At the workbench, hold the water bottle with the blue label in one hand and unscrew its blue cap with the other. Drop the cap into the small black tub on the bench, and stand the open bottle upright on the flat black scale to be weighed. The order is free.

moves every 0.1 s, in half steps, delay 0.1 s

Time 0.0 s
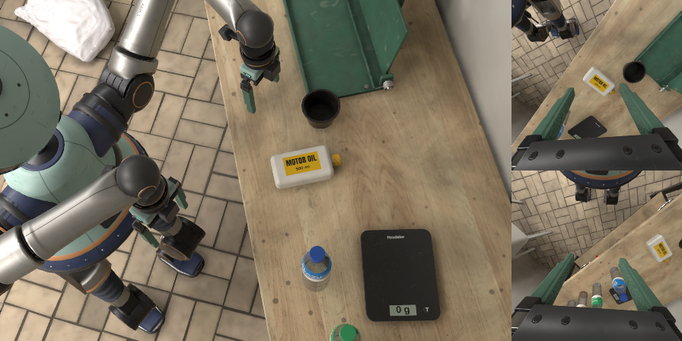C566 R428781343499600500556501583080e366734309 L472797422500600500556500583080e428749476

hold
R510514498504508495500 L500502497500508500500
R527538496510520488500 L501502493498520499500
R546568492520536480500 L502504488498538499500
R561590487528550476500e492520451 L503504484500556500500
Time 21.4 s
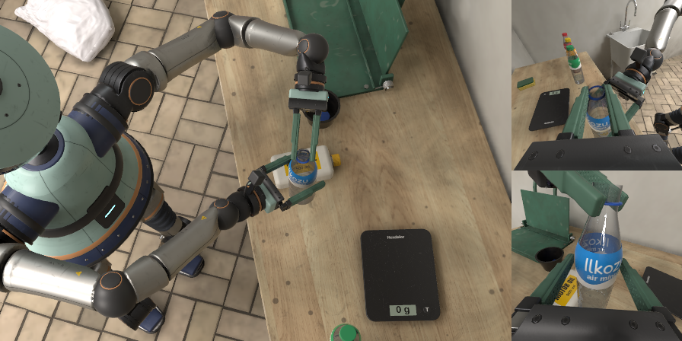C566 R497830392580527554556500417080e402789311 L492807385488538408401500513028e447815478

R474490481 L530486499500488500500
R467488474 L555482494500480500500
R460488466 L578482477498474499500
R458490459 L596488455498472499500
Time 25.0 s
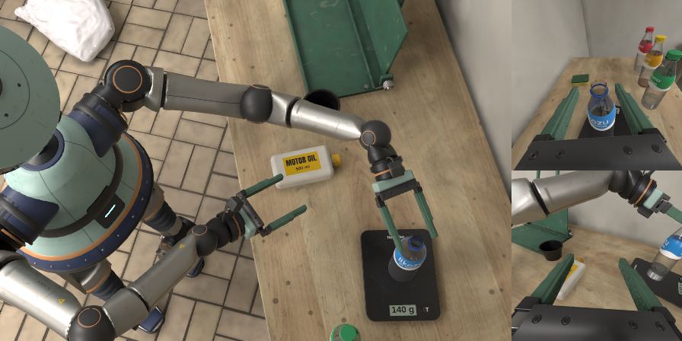C566 R486828377580527554556500417080e394786294 L550819340533537413406500465065e468813425

L469448576
L469442573e493490576
L475446557
L486462532
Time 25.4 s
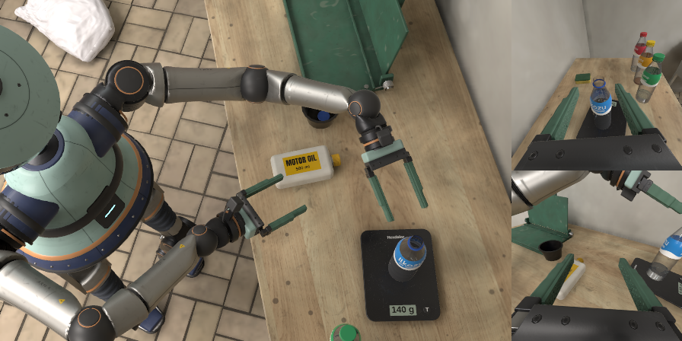C566 R486828377580527554556500417080e394786294 L544808355534537414407500464065e467814440

L495484512
L499496502500502500500
hold
hold
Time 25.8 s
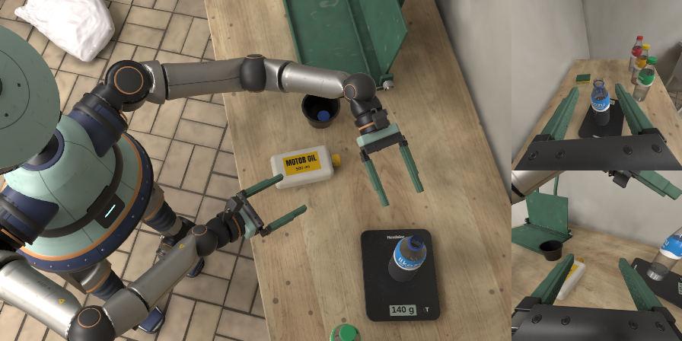C566 R486828377580527554556500417080e394786294 L542803360533537413407500464065e466812444

R500500500
hold
hold
hold
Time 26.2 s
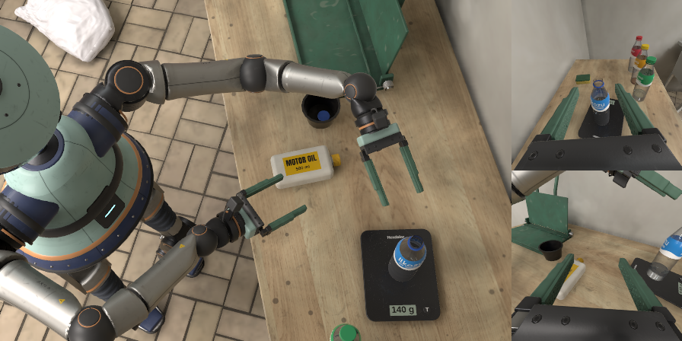C566 R486828377580527554556500417080e394786294 L542803360533537413406500465065e466812444

hold
hold
hold
hold
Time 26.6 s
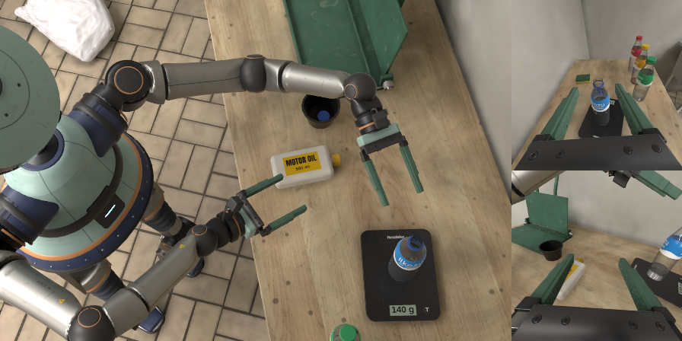C566 R486828377580527554556500417080e394786294 L542803360533537413406500465065e466812444

done
